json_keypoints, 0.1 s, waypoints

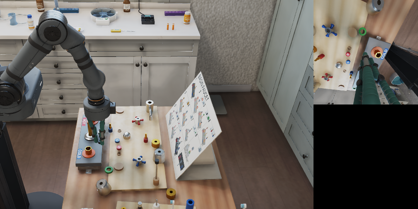R 417 -114 116, 1 0 -100, -50 -86 0, 18. Base. Camera 532 -1168 1093, 9 79 -60, 100 -8 4
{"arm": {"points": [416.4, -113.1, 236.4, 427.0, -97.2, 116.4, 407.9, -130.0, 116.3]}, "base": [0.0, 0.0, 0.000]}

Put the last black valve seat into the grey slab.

{"arm": {"points": [378.2, -123.9, 238.4, 385.4, -109.9, 118.4, 371.4, -137.8, 118.3]}, "base": [-0.5, 0.0, 0.000]}
